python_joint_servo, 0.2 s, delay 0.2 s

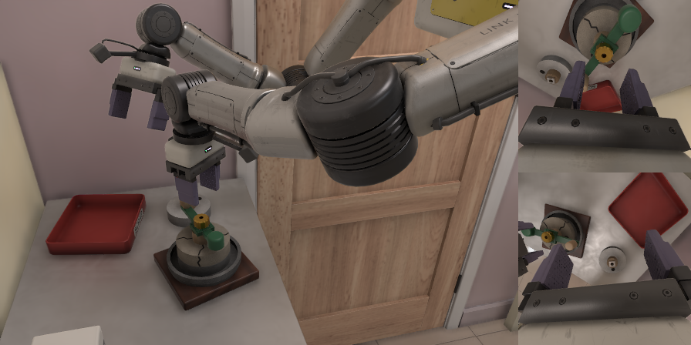R joints 24 12 5 100 29 -102 147, 565 -286 284, 37 29 -88, 61 -79 0, 94. L joints 63 -6 -91 65 -115 81 -157, 484 -138 196, 0 0 -100, 78 62 0, 47. Torso joints 671. Base. Camera 592 510 611, -28 -82 -51, -95 32 0
right.servo_j([0.416, 0.212, 0.079, 1.749, 0.511, -1.783, 2.565])
right.gripper.move(0.094)
left.servo_j([1.106, -0.113, -1.592, 1.140, -2.009, 1.415, -2.749])
left.gripper.move(0.047)
torso.move(0.671)
base.move(0.000, 0.000, 0.000)

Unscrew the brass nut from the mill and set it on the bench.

left.servo_j([1.091, -0.120, -1.601, 1.116, -2.016, 1.396, -2.758])
left.gripper.move(0.041)
